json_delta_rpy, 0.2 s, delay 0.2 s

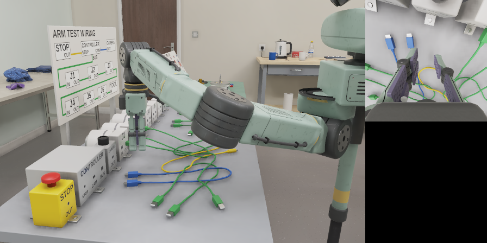R 717 -13 90, 1 0 -100, 21 -98 1, 30. Base. Camera 461 804 398, 15 -95 -28, -99 -15 0

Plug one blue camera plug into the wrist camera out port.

{"arm": {"position": {"x": -0.4, "y": 7.3, "z": -4.2}, "rotation": {"roll": -0.4, "pitch": -0.1, "yaw": 0.4}}}
